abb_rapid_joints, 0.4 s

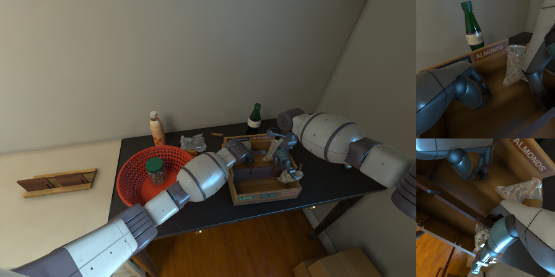R joints 78 27 -85 61 74 -91 14, 693 -216 830, -72 -34 -61, 59 18 -79, 119, tips 22 -14 152, 30 129 154, 6 132 154. L joints 44 10 -43 78 10 -57 59, 780 -62 776, 6 -34 -94, -99 -16 0, 0, tips 22 -52 152, 32 -63 154, 6 -58 149. Torso joints 545. Base. Head 12 44. Camera 135 17 1529, 71 15 -69, 21 -98 0
T_ROB_R: MoveAbsJ [78.3,27.2,-84.8,61.2,73.7,-90.8,13.9], vmax, fine, tool0;
T_ROB_R: g_MoveTo 119.0;
T_ROB_R: Set_thumb [21.6,-13.9,151.5];
T_ROB_R: Set_index [29.5,128.5,153.9];
T_ROB_R: Set_middle [5.8,131.6,154.5];
T_ROB_L: MoveAbsJ [43.7,10.4,-42.9,77.6,10.5,-57.4,58.9], vmax, fine, tool0;
T_ROB_L: g_MoveTo 0.0;
T_ROB_L: Set_thumb [21.8,-52.0,151.7];
T_ROB_L: Set_index [32.3,-63.0,154.0];
T_ROB_L: Set_middle [6.4,-57.9,148.9];
Set_torso [545.3];
Set_base [0.0,0.0,0.0];
Set_head [12.1,44.0];

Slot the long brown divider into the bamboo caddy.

T_ROB_R: MoveAbsJ [78.8,27.0,-84.8,60.8,74.5,-93.2,13.3], vmax, fine, tool0;
T_ROB_R: Set_thumb [21.5,-13.8,152.4];
T_ROB_R: Set_index [29.5,130.3,154.0];
T_ROB_R: Set_middle [5.5,130.4,154.8];
T_ROB_L: MoveAbsJ [43.5,10.3,-42.9,76.6,10.2,-56.3,59.1], vmax, fine, tool0;
T_ROB_L: Set_thumb [25.4,-83.7,135.9];
T_ROB_L: Set_index [28.5,-40.7,143.1];
T_ROB_L: Set_middle [6.3,-54.4,148.2];
Set_torso [543.5];
Set_base [0.0,0.1,0.0];
Set_head [11.9,44.0];
